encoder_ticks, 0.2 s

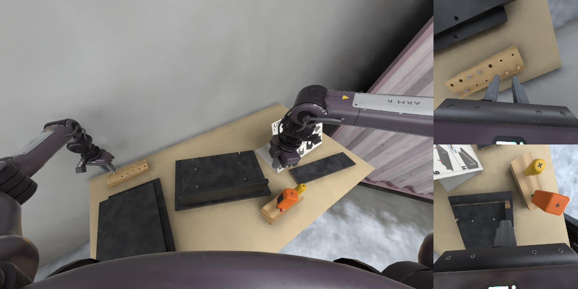R joints 115 51 -120 115 -74 9 51, 434 -229 1016, 0 -1 -100, -98 -17 0, 0. L joints 65 54 -78 39 -73 -3 72, 511 548 852, 0 0 -100, 1 100 0, 24. Torso joints 796. Base. Head 0 50. Camera 134 2 1502, 64 0 -77, 0 -100 0
3356,2629,681,3356,1201,2156,2630,0,2789,2660,1164,2492,1215,2018,2873,24,796,0,0,2048,2047,2616

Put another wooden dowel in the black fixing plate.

3356,2629,681,3356,1201,2155,2630,0,2789,2660,1164,2486,1217,2017,2873,24,796,0,0,2048,2047,2616
